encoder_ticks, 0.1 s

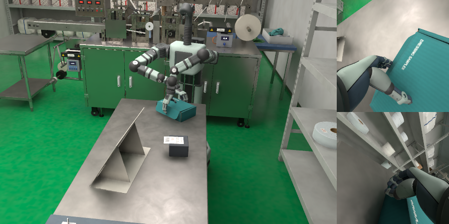R joints 76 26 69 124 5 36 -102, 344 106 850, 14 34 -93, 34 87 37, 8, tips 12 29 105, 17 50 105, 3 49 105, -11 49 102. L joints 111 6 49 81 48 -20 -42, 510 53 871, -41 24 -88, -76 44 48, 81, tips 13 16 100, 18 -89 103, 4 -88 104, -10 -95 100. Torso joints 716. Base. Camera 2385 793 1814, -83 -33 -44, -39 92 3
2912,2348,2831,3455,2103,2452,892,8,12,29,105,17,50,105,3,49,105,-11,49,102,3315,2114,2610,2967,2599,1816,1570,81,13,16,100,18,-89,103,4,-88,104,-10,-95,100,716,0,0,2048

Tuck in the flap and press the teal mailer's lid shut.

2911,2351,2831,3452,2102,2452,895,8,12,29,105,17,50,105,3,50,105,-12,49,102,3325,2140,2626,3007,2601,1845,1577,81,13,16,100,18,-86,105,4,-87,105,-10,-95,100,717,0,0,2048
